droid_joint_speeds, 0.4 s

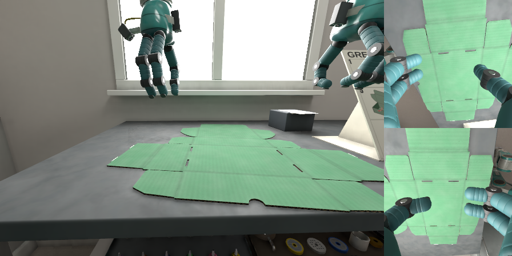R joints 108 78 -64 101 -72 93 48, 505 -233 158, -1 15 -99, -100 -4 1, 40, tips 0 -29 129, 12 28 130, -12 28 130. L joints 122 58 -76 97 -73 89 58, 506 90 157, 0 -9 -100, 99 -16 1, 70, tips 0 44 144, 12 -43 145, -12 -43 145. Torso joints 395. Base. Camera 190 9 152, 97 9 -23, 9 -100 0

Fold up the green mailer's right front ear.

[0.13, -0.13, -0.15, -0.02, -0.09, 0.03, -0.16, 0.68, 0.000, 0.000, 0.000, 0.000, 0.000, 0.000, 0.000, 0.000, 0.000, 0.00, 0.00, 0.00, 0.00, 0.00, 0.00, 0.00, 0.44, 0.000, 0.000, 0.000, 0.000, 0.000, 0.000, 0.000, 0.000, 0.000, 0.000, 0.000, 0.000, 0.000]
